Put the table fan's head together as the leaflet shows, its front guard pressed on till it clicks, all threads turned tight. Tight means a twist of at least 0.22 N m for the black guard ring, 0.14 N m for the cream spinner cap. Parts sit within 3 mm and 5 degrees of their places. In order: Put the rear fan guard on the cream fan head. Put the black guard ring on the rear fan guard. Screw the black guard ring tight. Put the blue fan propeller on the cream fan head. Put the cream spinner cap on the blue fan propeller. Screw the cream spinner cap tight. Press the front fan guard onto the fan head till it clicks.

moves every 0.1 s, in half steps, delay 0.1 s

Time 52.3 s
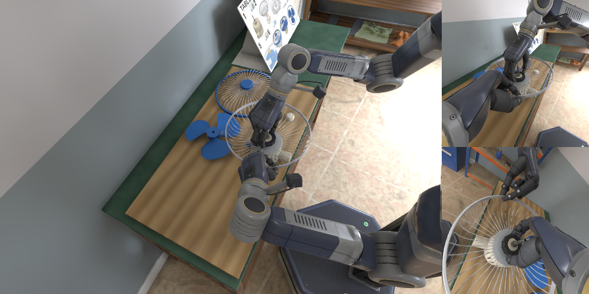C557 R525662364500600500420500440049t514515624i524578626m506579625r491541558l479540552e616640389 L525655333550580534536517408000t517460624i519448625m507455563r490457556l478459551e576644272

R503502497502596499500
R503502497502596499500
R503502497502594499500t504516498r500501499l500501499
R503502497501596497500
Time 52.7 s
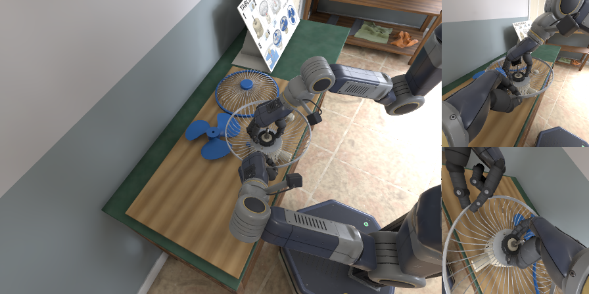C557 R525662364500600500400500510049t514515624i524578626m506578625r490541557l479541552e619644377 L525655333550580534536517408000t517460624i519448625m507455563r490457556l478459551e576644272

R503502497501596497500
R503502497502596499500
R503502497502594499500
R501500497501574497500e415476506
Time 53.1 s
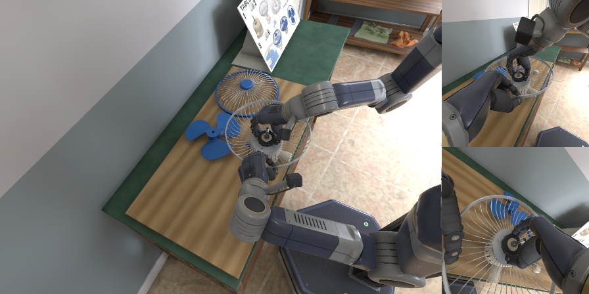C557 R525662364499600499433500574049t516515624i524578626m506578625r490542556l478542551e603641381 L525655333550580534536517408000t517460624i519448625m507455563r490457556l478459551e576644272

R501500497501552497500
R501500497501528497500
hold
hold
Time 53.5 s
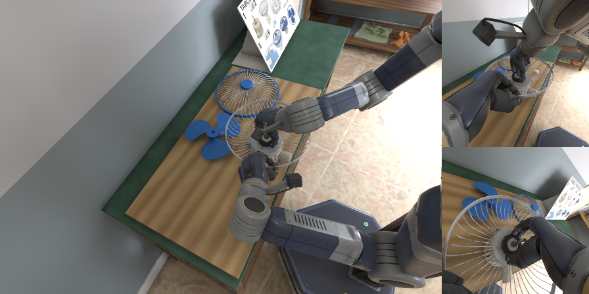C557 R525662364500600500461500592049t515514624i524578626m506578625r490542556l478542551e596638381 L525655333550580534536517408000t517460624i519448625m507455563r489457556l478459551e576644272

Rt502512499i499492499m500495499r500501500
R502498495501494497500t501504500i500497500m500498500
R502498495499488498500t500499500i500501500m500501500r500499500
R501498496500480500500t500498500i500502500m500502500r500499500
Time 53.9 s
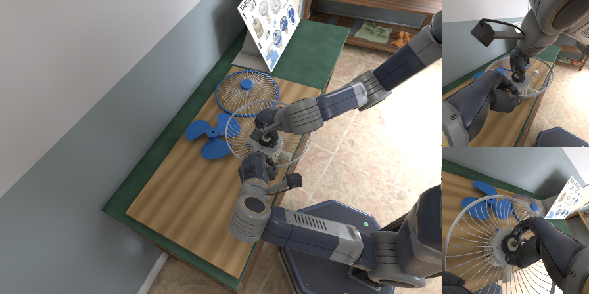C557 R525662364501600500458500591050t516514625i524579626m506579626r490543556l478542551e596638381 L525655333550580534536517408000t517460624i519448625m507455563r490457556l478459551e576644272

R501498497500460500500t500496500i500503500m500503500
R503500497500438500500t500495500i500504500m500504500
R504502499499418498500i500504500m500505500r500500503l500499503
R504500499499406498500m500503500r500499503e585518488
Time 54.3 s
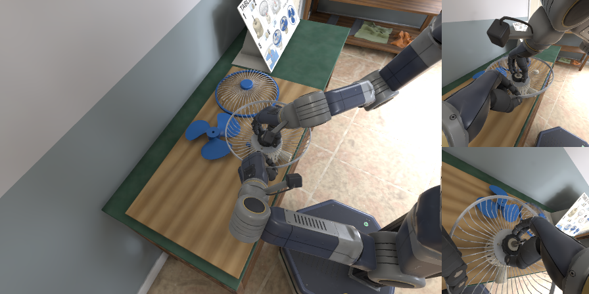C557 R525662363501600500428501570058t515510625i524583626m506583626r490542556l478542551e608641382 L525655332550580534536517408000t517460624i519448625m507455563r490457556l478459551e576644272

R504498499501402502500r500499507l501498506
R502498499499402503500l500499503
R501498502499400503500e522500513
R501498502499396503500r500500502l500500502
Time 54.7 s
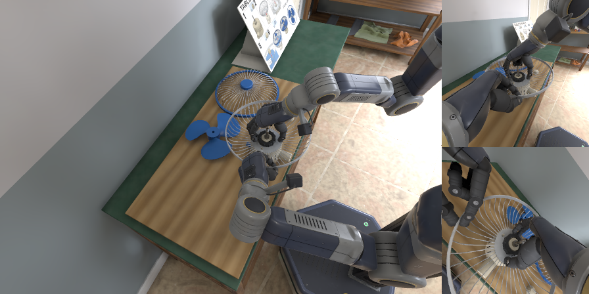C557 R525662363501600501400501502062t515508624i524585626m506585626r490540563l479540556e619643380 L525655332550580534536517408000t517460624i519448625m507455563r490457556l478459551e576644272

R503500501500394500500r500500502
R503500501500394500500
R503500503497394499500r500500502l500500502
R504498501497394499500
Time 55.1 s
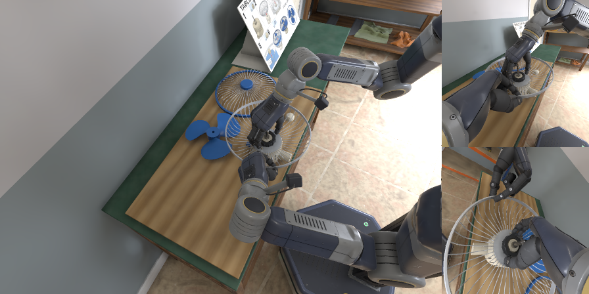C557 R525662363499600502429501429062t515508624i524585626m506585626r490540565l479540558e610636399 L525655333550580534536517408000t517460624i519448625m507455563r490457556l478459551e576644272

R502496499498392501500
R502498499500392500500t500501500
R500498500499394498500
R500496500499396498500
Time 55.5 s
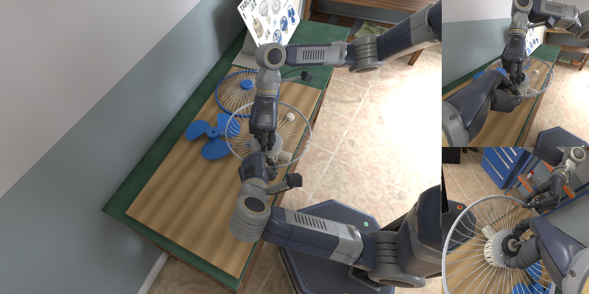C557 R525662364499600501503501400062t515508624i524585626m506585626r490540566l478539559e590623408 L525655333550580534536517408000t517460624i519448625m507455563r490457556l478459551e576644272

R502496499498412501500e417444494
R502498499500434500500
R502498499500462500500
R502498499500486500500
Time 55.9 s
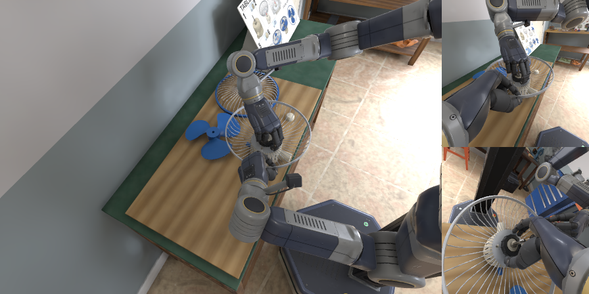C557 R525662364499600500559500419061t515509624i524585626m506585626r490540566l478539559e577614406 L525655333550580534536517408000t517460624i519448625m507455563r490457556l478459551e576644272

hold
hold
R503498501500502500500t500505500i500495500m500495500
R503498501500504500500i500491500
